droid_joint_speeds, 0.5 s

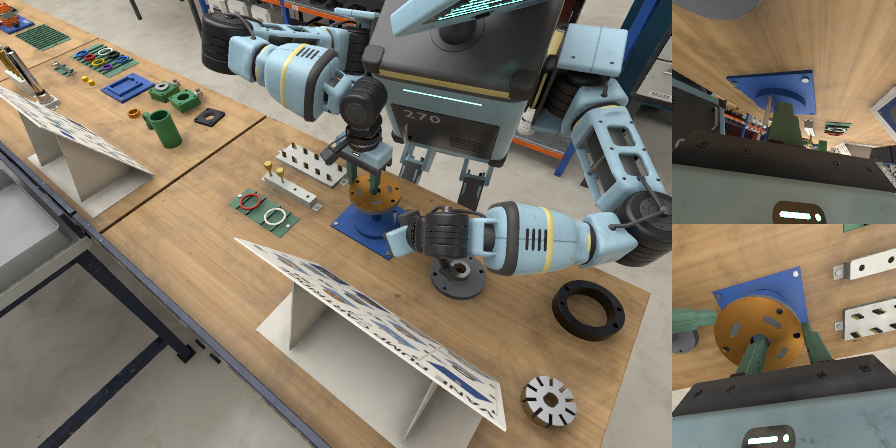R joints 147 31 -102 127 -72 80 -75, 371 -99 932, 0 -2 -100, -23 -97 2, 48. L joints 113 29 -84 98 -61 73 -66, 433 6 881, -42 -51 -75, 78 -63 0, 0. Torso joints 340. Base. Camera 907 148 1522, -54 -33 -77, -45 89 -7

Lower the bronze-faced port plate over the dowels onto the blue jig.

[-0.05, -0.02, -0.03, 0.02, -0.07, -0.04, 0.01, 0.93, 0.00, 0.00, 0.00, 0.00, 0.00, 0.00, 0.00, 1.00, 0.001, 0.000, 0.000, 0.000]
